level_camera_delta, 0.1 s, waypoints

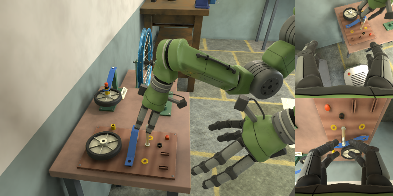R -15 464 539, -32 95 5, -17 0 -99, 24, tips 18 -20 147, 18 20 146, -18 20 146, -18 -20 146. L 138 376 338, -65 70 28, 44 5 90, 126, tips 18 74 147, 18 -74 147, -18 -74 147, -18 74 147. Base. Camera 1333, -1 56 83, 100 1 0

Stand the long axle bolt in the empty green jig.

R498512500500500500495t500504500i500497500m500497500r500503500 L500500500 B500500500
